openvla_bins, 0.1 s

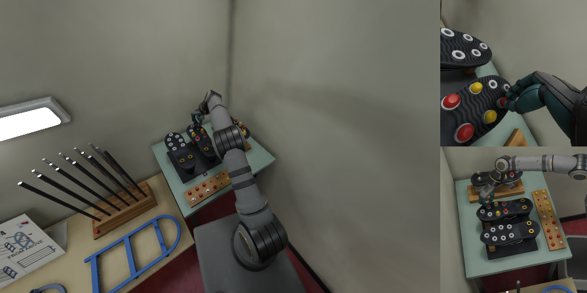R -125 -128 834, 0 66 75, -81 -44 38, 7, tips 13 30 105, 20 48 106, 6 51 106. Base. Camera 1489, 0 -66 -75

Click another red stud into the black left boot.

128 128 129 128 128 128 0 128 128 128 128 127 128 128 127 128 128 128 128
